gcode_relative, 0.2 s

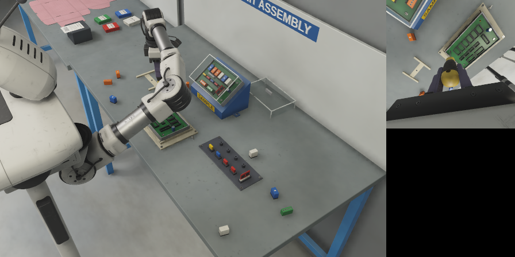R 685 277 191, 1 -1 -100, -55 -83 1, 31. Base. Camera 111 -853 1044, 40 62 -68, 83 -55 -1

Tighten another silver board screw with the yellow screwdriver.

G91 G1 X1.3 Y0.8 Z0.9 A0.4 B0.1 C-21.4 S21.8
